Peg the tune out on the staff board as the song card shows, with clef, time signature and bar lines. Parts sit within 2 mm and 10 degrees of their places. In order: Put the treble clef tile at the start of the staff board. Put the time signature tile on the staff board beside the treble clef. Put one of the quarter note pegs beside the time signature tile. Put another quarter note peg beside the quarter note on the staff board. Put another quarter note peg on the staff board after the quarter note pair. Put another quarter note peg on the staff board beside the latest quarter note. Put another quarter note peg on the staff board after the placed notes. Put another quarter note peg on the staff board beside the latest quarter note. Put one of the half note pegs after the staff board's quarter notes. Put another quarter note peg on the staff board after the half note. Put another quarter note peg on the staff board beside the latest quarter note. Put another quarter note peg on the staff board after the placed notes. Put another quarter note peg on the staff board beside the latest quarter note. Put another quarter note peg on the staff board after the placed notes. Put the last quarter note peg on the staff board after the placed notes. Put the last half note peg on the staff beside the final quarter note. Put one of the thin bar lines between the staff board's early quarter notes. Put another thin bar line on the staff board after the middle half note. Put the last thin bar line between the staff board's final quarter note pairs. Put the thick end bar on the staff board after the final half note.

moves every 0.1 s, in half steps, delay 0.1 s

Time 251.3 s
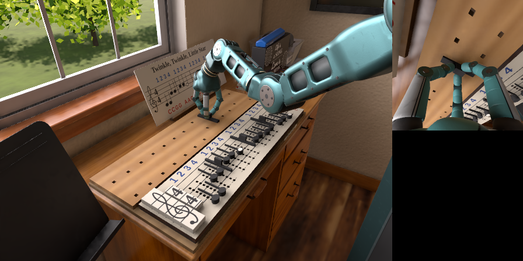C533 R507620468500600500580500440015t500485651i514508651m487508651e548570398

R502472500
R506464501
R517462503t500509496i486492492m514492492
R536464510
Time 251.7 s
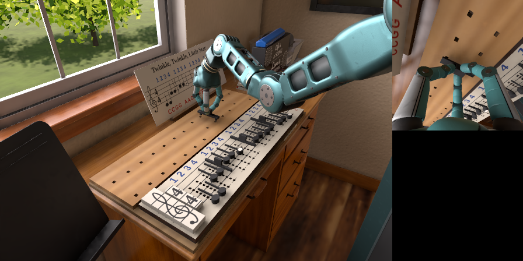C533 R508614468500600500580500440012t500486650i513508651m488507651e549569399

R558470517500500498500t500509495i485491491m515491491
R579482521
R593490523t500510495
R599498524i484491490m516491490
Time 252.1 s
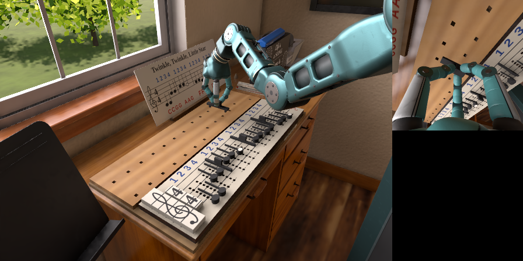C533 R518609471500600500580500440012t500486650i513508651m488507651e553569400

R600498526
R598500526498500498500
R598500526
R598500526
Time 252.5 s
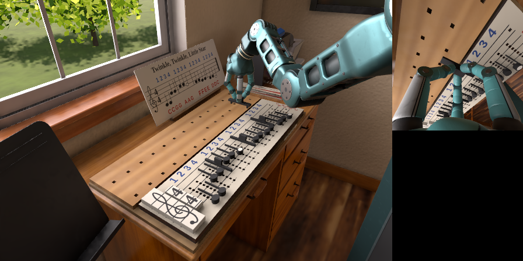C533 R541609477501600499580499440012t500486650i513507650m488507650e566568404

R600500526
R600500526
R595500525
R585506524
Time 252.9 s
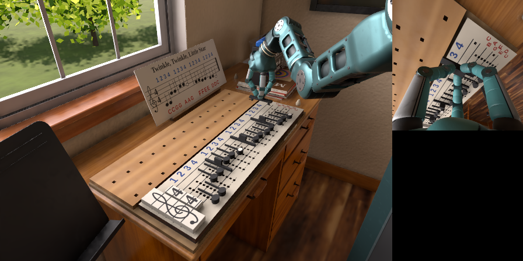C533 R561609482501600499580499440012t500486650i513507650m488507650e576564408

R572514519502500498500
R549522512
R525524506
R509520503
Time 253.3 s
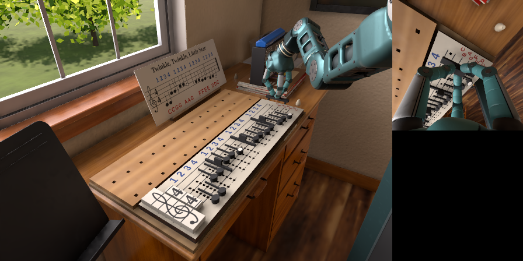C533 R573612486502600500580498440012t500486650i513507650m488507650e581562410

R502514502
R500510500
hold
hold
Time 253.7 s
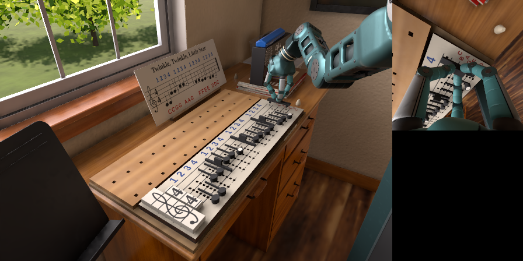C533 R575615486502600500580498440012t500486650i513507650m488507650e582561410

R500500500
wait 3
R500502500
R500506500
R500510500
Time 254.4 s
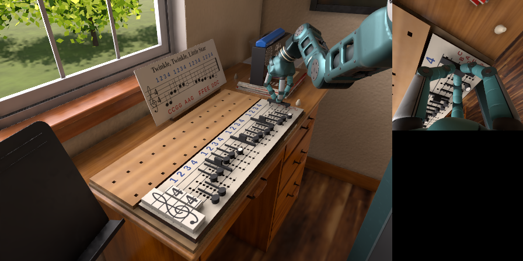C533 R575616486502600500580498440012t500486650i513507650m488507650e582561410

R500512500
R500512500
R500512500
R500510500
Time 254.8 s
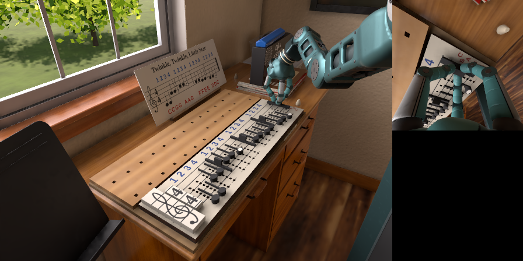C533 R575619486502600500580498440012t500486650i513507650m488507650e582561410

R500506500
R500504500
hold
hold
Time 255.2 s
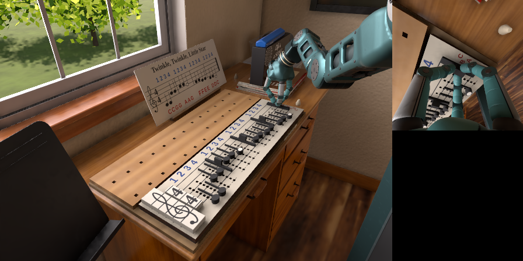C533 R574620486502600500580498440012t500486650i513507650m488507650e582561410

R500502500t500508496i485491491m514491491
Rt500504498i493496496m507496496
Rt500499500i501500500m500500501
Rm499500500
Rt500498500i501501500m499501500
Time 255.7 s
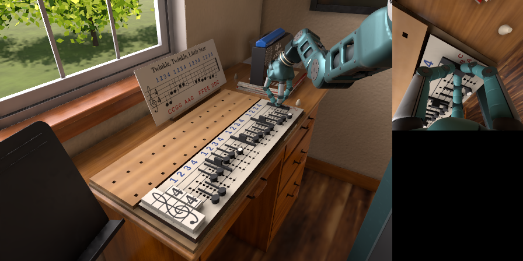C533 R574620486502600500580498440015t500485650i514508651m487508651e582561410

R500498500t500498500i501501500m498501499
R500486500t500496500i503502500m497502500
R500472500t500489501i510506501m489506501
R502460502500494500500t500485501i512507501m487507501
R505454503498490502500t500488501i510506501
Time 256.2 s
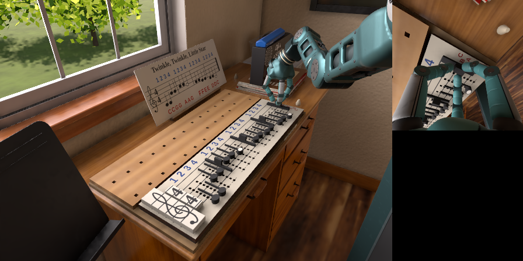C533 R574617486502600500580498440025t500480651i518511651m482510651e582561410

R511450508500486502500t500493501m494503501
R518452513500484502500
R523456518500482502500
R526462522500484502500
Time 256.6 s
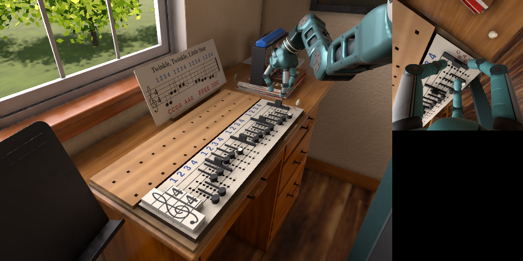C533 R577608488501600500585499448048t500467652i528516652m472516652e584556413

R524476520500486500500
R516488514500488500500
R507496507500492500500
hold
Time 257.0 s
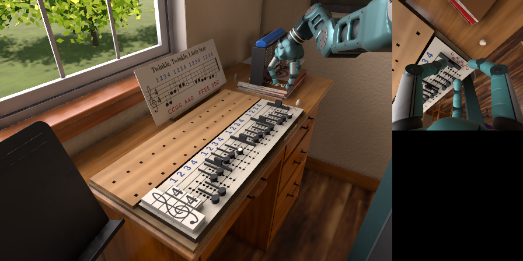C533 R581602492500600500591500458049t500467652i528516652m472516652e587542419

hold
hold
hold
hold
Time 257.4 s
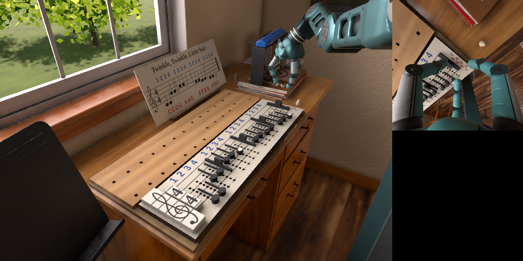C533 R581602492500600500591500458049t500467652i528516652m472516652e587542419

hold
hold
hold
hold
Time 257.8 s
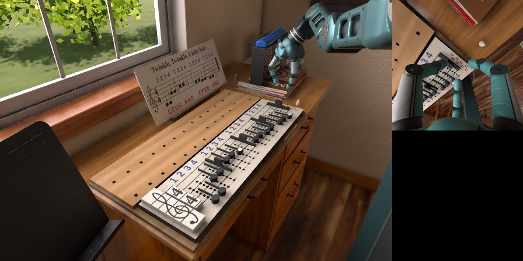C533 R581602492500600500591500458049t500467652i528516652m472516652e587542419

hold
hold
hold
hold
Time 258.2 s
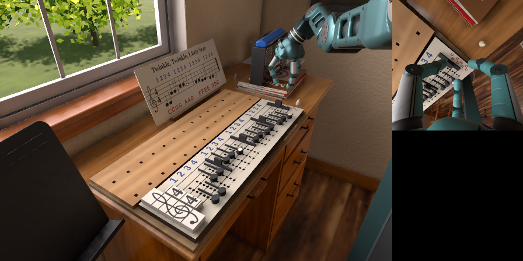C533 R581602492500600500591500458049t500467652i528516652m472516652e587542419

done
